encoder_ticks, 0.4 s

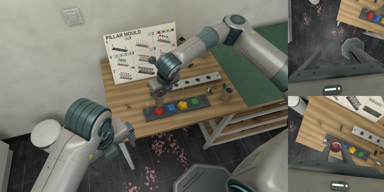R joints 96 13 -88 105 -95 94 -79, 563 30 177, 20 -3 -98, -15 -99 0, 42. L joints 112 68 -76 127 -61 112 -115, 402 359 330, 0 0 -100, 0 -100 0, 128. Torso joints 709. Base. Camera 206 358 897, 46 -31 -83, -61 -79 -5
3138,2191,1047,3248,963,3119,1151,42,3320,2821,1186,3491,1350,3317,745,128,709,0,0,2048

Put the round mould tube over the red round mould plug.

3071,2194,997,3262,881,3072,1169,32,3320,2822,1186,3491,1350,3317,745,128,709,0,0,2048
